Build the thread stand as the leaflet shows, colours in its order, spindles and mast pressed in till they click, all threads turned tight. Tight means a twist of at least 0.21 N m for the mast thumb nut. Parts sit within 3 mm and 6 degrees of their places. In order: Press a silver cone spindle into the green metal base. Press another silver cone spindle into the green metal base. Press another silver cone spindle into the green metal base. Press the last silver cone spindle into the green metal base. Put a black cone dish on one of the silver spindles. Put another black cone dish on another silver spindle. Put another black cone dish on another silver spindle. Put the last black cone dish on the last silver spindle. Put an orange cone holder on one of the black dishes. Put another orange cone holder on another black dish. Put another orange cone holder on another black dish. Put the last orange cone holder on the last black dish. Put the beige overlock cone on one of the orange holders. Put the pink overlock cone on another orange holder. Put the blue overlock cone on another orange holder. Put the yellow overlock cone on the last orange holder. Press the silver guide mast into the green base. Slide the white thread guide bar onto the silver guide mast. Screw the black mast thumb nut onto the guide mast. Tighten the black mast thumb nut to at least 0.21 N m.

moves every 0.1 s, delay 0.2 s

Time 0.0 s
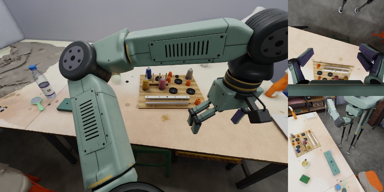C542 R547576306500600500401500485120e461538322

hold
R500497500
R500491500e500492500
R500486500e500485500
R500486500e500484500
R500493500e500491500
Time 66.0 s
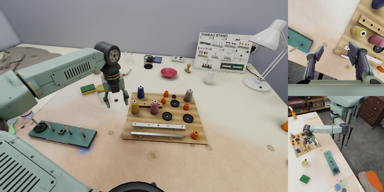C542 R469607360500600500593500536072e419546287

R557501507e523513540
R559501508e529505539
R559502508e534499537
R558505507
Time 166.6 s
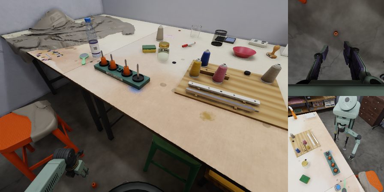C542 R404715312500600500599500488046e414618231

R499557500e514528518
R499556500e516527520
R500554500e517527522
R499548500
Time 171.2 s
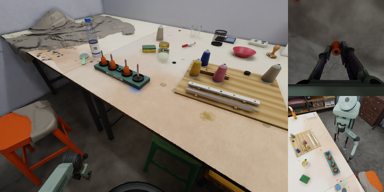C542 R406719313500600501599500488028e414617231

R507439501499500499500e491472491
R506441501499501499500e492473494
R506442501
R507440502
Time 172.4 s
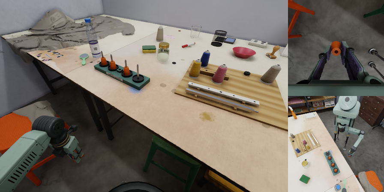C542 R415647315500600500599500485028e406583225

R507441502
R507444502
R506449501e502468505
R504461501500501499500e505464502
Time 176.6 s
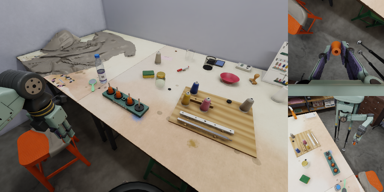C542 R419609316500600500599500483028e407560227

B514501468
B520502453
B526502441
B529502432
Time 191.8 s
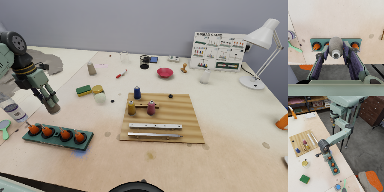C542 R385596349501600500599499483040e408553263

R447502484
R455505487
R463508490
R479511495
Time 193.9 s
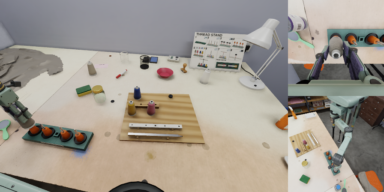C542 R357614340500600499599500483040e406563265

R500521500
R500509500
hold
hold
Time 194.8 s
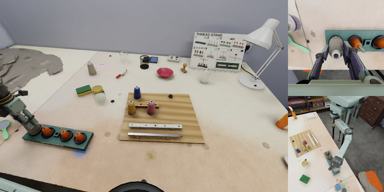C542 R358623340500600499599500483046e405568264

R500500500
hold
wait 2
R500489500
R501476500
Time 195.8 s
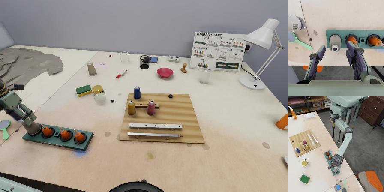C542 R360610341500600499599500484062e406561264

R553485512500496499500
R555492512500496499500e499498494
R557497513500495499500e500498497
R559499513500495499500e500499501
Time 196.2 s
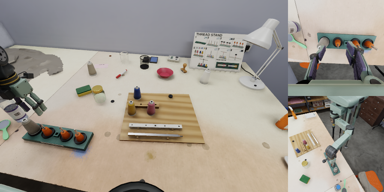C542 R380602345500600500599500489062e407557260

R557501513499495499500e502497505
R557501513500495499500
R558501514500495499500
R557500513500496499500
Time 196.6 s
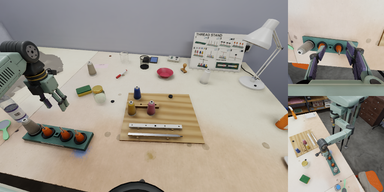C542 R404602351500600500600500497062e407555262

R557500513500496499500
R557500513500496499500
R556500513500495499500
R556500513500495500500
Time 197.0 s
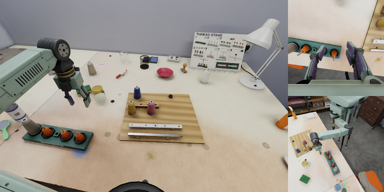C542 R427602356500600500600500503062e409553269

R558500513500495500500
R557500512500496499500
R556500513500496499500
R557500513500496499500
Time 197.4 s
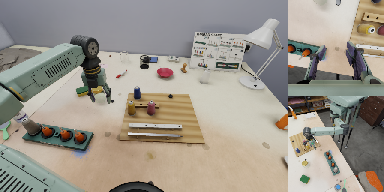C542 R450602362500600500600500510062e414549280

R558500513500495500500
R557500513501495500500
R556501513501496500500
R556502513500496499500
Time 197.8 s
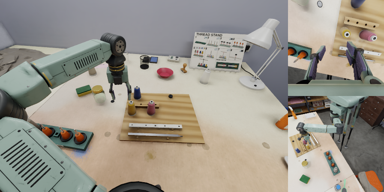C542 R474602367499600500599501516062e422546293

R556505512500495499500e527501534
R553509511500495499500e527504532
R545516510501497500500
R535522508501498500500
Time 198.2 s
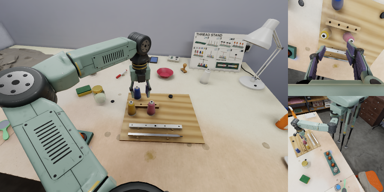C542 R496605372500600499597500523062e434546307

R520524505
R507520502500499499500
R500511500
hold
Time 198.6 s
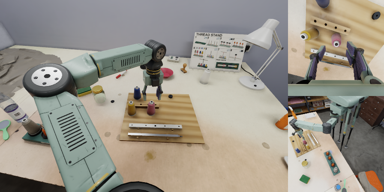C542 R506613375500600500597500525062e439550314

R500500500
hold
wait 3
R500508500
R501517501
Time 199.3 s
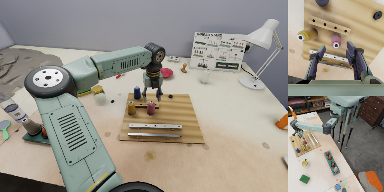C542 R506614375500600500597500525062e439550314

R501527501
R501529501500500500487
R500525500
R500517500
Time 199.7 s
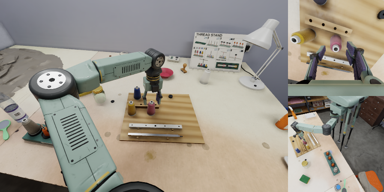C542 R506623375500600499597500525062e439554315

R500508500501500500500
R500503500
hold
R500500500500500500460
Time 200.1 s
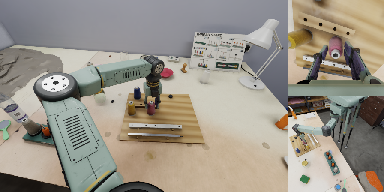C542 R506628375500600500597500525049e438556316

R500500500500500500460
R500500500500500500460
R500500500500500500460
R500500500500500500490
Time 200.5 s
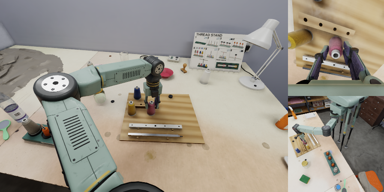C542 R506628375500600500597500525040e438556316

R500500500500500500490
R500500500500500500490
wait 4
R500488500
R499474500
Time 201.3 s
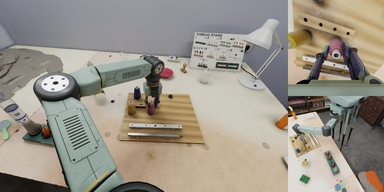C542 R506628375500600500597500525040e438556316

R496458499
R491450497
R482447495
R473451492
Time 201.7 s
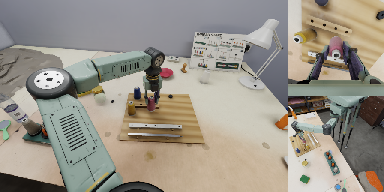C542 R504613374500600501597500525040e438549313

R461459489
R454471487
R448484486
R444492484e472504466
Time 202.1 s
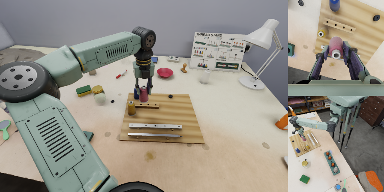C542 R490596370500600501597499525040e431542302

R442498484
R443500484
R444501484
R444501484
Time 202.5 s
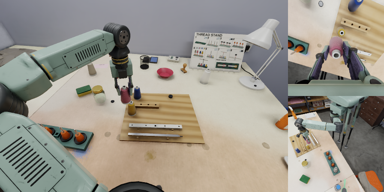C542 R467594364500600501597499525039e420544287

R443501484
R444501485
R443501484
R443500483
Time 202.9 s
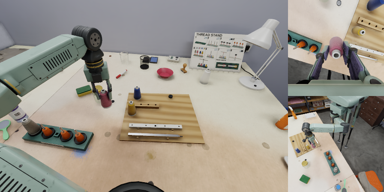C542 R444595357500600500597500525039e413547273

R444500484
R444500484
R444501484
R443501484
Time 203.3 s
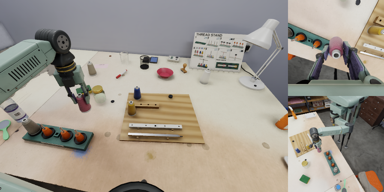C542 R421595350501600500597499525039e409550262

R443501484
R443501484
R445502485
R445504485
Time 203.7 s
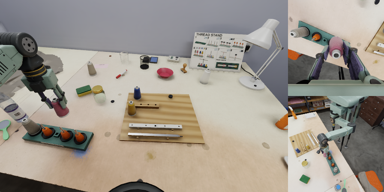C542 R398595343501600500597499525039e407552255

R452507486
R462510489
R478512494
R491513498
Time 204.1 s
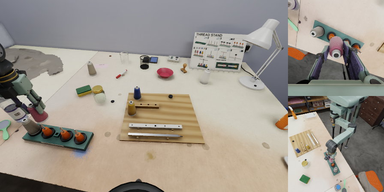C542 R378598338501600500597499525039e406555254

R499509500
hold
hold
hold
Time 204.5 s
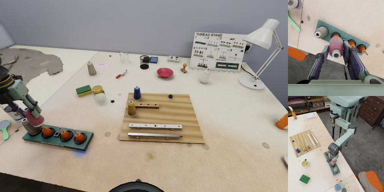C542 R376601337500600500597500525039e406556253

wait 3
R499504500501500500500
R499509500
R499513499
R500514500
R500519500
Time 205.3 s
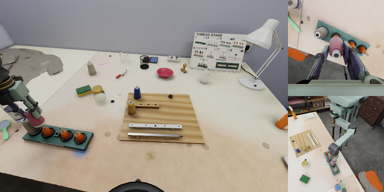C542 R376604337500600501597500525039e406558252

R500526500
R500534500
R500536500
R500529500
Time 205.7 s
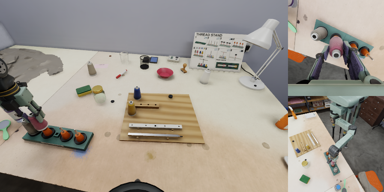C542 R376613337500600501597500525039e405563251

R500519500
R500509500
hold
hold
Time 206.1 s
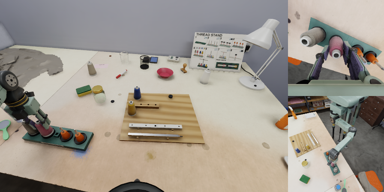C542 R376623337500600501597500525039e404567251

R500500500500500500522
hold
hold
hold
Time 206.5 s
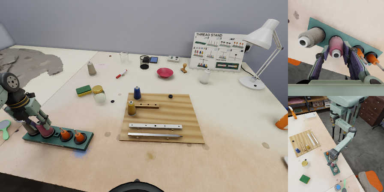C542 R376624337500600501597500525044e404567251

hold
hold
hold
hold
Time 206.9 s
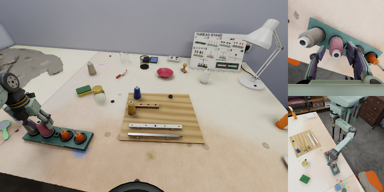C542 R376624337500600501597500525062e404567251

R500489500
R501476500
R505464503
R512462508e503484509
R526466518
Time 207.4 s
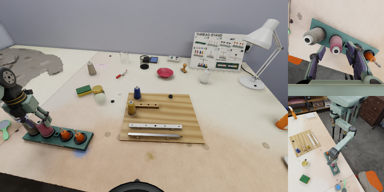C542 R376615337500600501597500525062e404563251

R539476525
R547486530
R549493531
R548497531
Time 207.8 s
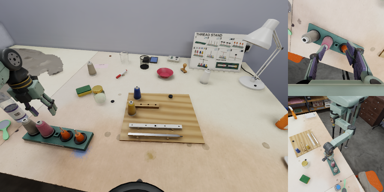C542 R391604347500600501597500525062e406558258

R550499532
R551500532
R549500532
R548500531
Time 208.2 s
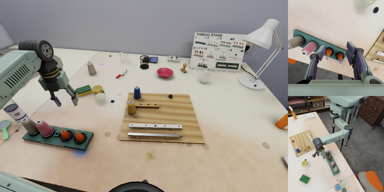C542 R411604360500600501597500525062e409556270

R550500532
R551500532
R549500532
R549500532500500500500
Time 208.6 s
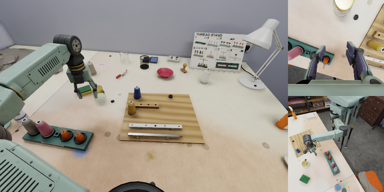C542 R431604373500600501597500525062e414554284

R550500532
R549500531
R549500532
R550501532
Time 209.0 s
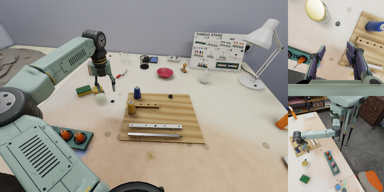C542 R451604386500600500597500525062e424554300

R549502531
R548504531
R547507531
R540514526
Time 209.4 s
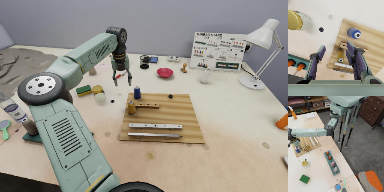C542 R471604399500600500597500525062e439554315

R531519520
R517521512
R507518505
R501511500
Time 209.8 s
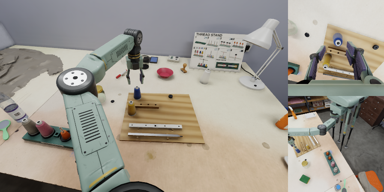C542 R484611407499600500597501525062e450558324

hold
R499501500
hold
hold
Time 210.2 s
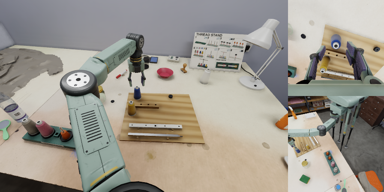C542 R484614408500600501597500525062e449560324

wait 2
R500507500
R500516500
R500526500
R500530500499500500487
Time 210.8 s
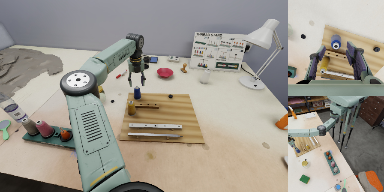C542 R484616408500600501597500525062e449561324

R500525500
R501516500
R500508500
hold
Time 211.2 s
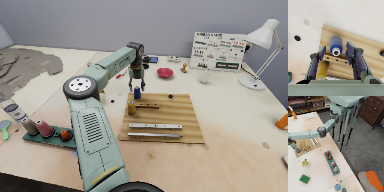C542 R484626408500600500597500525054e449566325

hold
R500500500501500500460
R500500500500500500460
R500499500500500499460
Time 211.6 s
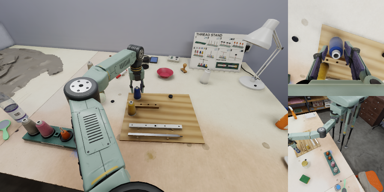C542 R484628408500600500597501525049e448566325

R501500500500500499460
R500500500500500500490
R500500500500500500490
R500500500500500500490
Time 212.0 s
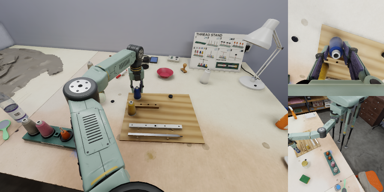C542 R484628408500600500597500525040e448566325

hold
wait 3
R499490500
R495480498
R481474490
